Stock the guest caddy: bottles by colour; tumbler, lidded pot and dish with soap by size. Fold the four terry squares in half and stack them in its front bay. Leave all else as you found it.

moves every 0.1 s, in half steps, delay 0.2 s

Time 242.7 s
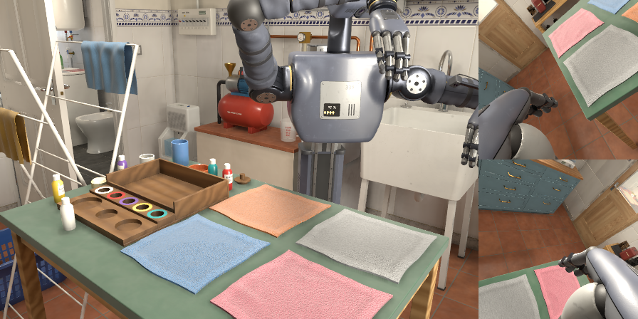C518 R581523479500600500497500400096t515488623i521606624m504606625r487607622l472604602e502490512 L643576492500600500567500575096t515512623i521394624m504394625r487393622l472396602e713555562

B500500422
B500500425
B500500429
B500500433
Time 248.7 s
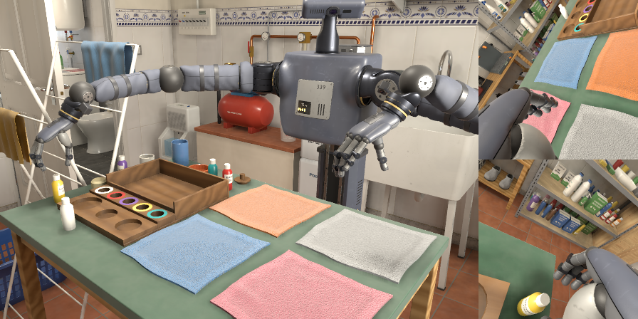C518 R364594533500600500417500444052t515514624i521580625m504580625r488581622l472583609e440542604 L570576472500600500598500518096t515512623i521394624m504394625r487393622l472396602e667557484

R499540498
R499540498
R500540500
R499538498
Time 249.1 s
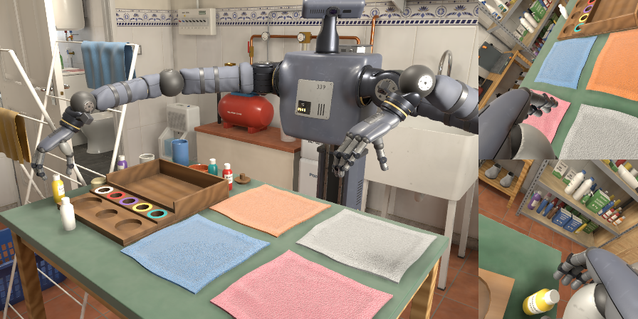C518 R364602533500600500417500444052t515514624i521580625m504580625r488581622l472583609e440545603 L570576472500600500598500518096t515512623i521394624m504394625r487393622l472396602e667557484

R499528498
R500516500
R500506500
hold
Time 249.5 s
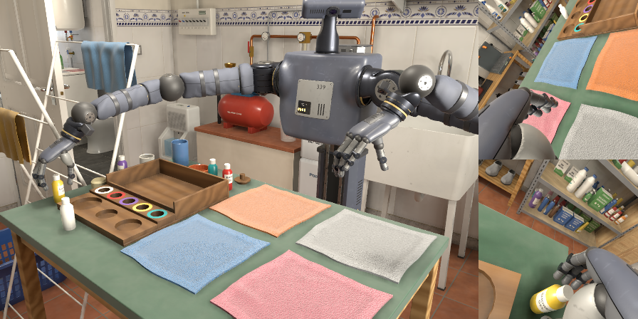C518 R364609532500600500418500443052t515514624i521580625m504580625r488581622l472583609e440548602 L569576472500600500598500518096t515512623i521394624m504394625r487393622l472396602e667557484

hold
R501500502
hold
Rt500504500i500496500m500496500r500496500l500497500
Rt500512500i500488500m500488500r500488500l500489500
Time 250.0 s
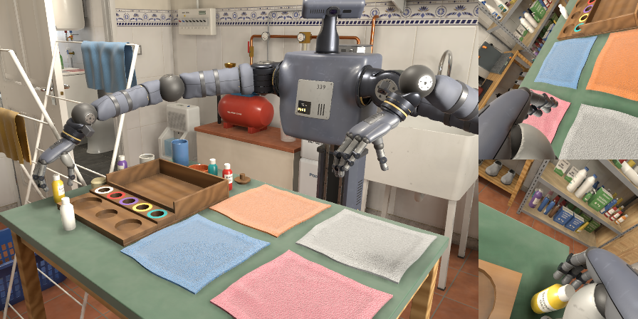C518 R364610532500600500418500443052t515514624i521580625m504580625r488581622l472583609e440549602 L570576472500600500598500518096t515512623i521394624m504394625r487393622l472396602e667557484

Ri500488500m500488500r500488500l500489500
Rt500511500i500488500m500488500r500488500l500489500
Rt500504500i500495500m500495500r500495500l500495500
Rt500497500i500499500m500499500r500496500l500495500
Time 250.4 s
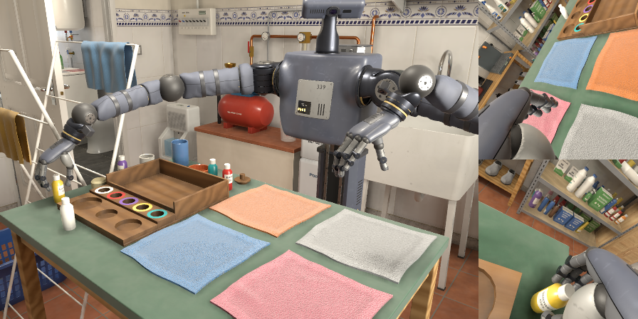C518 R364610533500600500417500444033t515522624i521571626m504571625r488571622l472574610e440549602 L570576472500600500598500518096t515512623i521394624m504394625r487393622l472396602e667557484

Rt500504499i500497499m500500499r500496500l500495500
Rt501512497i500494498m500498499
Rt501516496i500491497m500496498
hold
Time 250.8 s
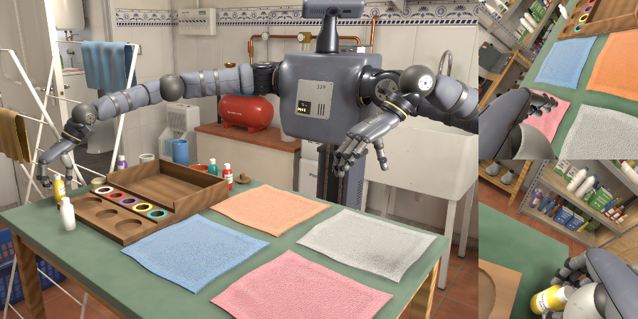C518 R364610533500600500417500444029t515523624i521567626m504567625r488565622l472567610e440549602 L570576472500600500598500518096t515512623i521394624m504394625r487393622l472396602e667557484

Rt501514496i499489497m500494498r500498500l500498500
hold
hold
R500492500
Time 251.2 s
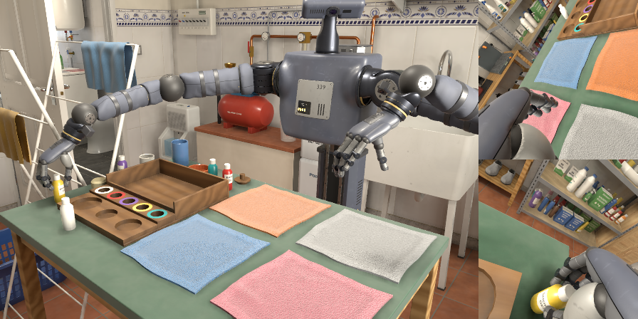C518 R364610533500600500417500444025t515527624i522566625m504566625r488562622l472564610e440549602 L569576472500600500598500518096t515512623i521394624m504394625r487393622l472396602e667557484

R500484500
R500472500
R502460499
R502452499
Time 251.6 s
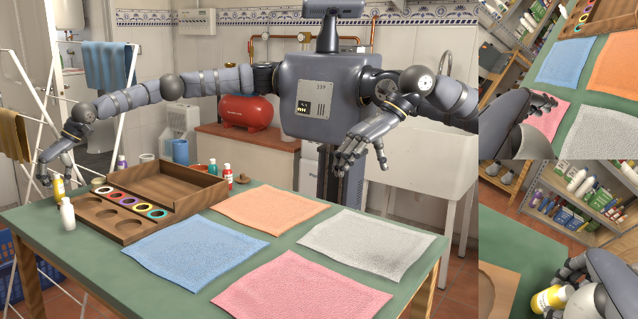C518 R364608533500600500417500444025t515526623i521566625m504566625r488560622l472562609e440548602 L569576472500600500598500518096t515512623i521394624m504394625r487393622l472396602e667557484

R504450499500498500500
R517456494500494500500e498472515
R534466489500492500500
R553482482500488500500
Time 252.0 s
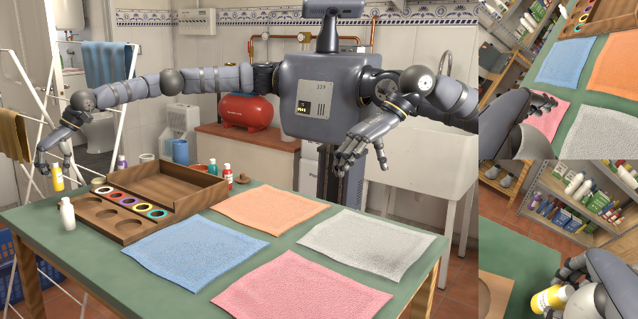C518 R364599532500600500418500443025t515526623i521566625m504566625r488560622l472562609e440544604 L570576472500600500598500518096t515512623i521394624m504394625r487393622l472396602e667557484

R568494476502482499500
R577496470500480500500
R579498469499480498500
R581500471499480498500
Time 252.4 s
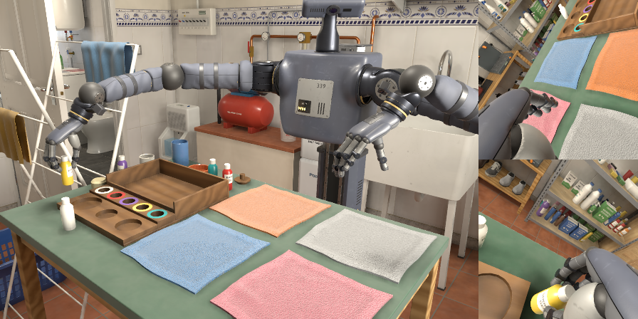C518 R375594529499600500424500435025t515526623i521566625m504566625r488560622l472562609e439540610 L570576472500600500598500518096t515512623i521394624m504394625r487393622l472396602e667557484

R581500471499480498500
R579500471500478500500
R579498471500478500500
R581498471499480498500
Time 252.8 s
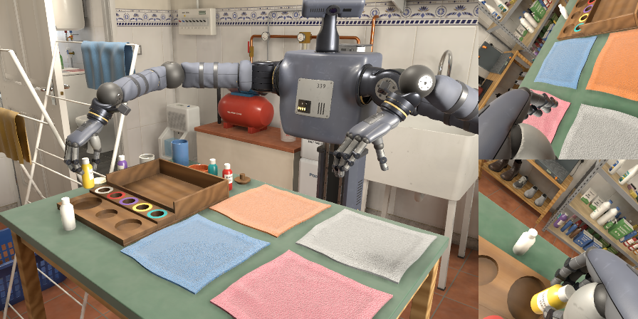C518 R391594523500600500433500426025t515526623i521566625m504566625r488560622l472562609e439539615 L570576472500600500598500518096t515512623i521394624m504394625r487393622l472396602e667557484

R581500471499480498500e500490492
R581500469500480500500e500494492
R579498469500480500500e500496485
R575502472501480498500
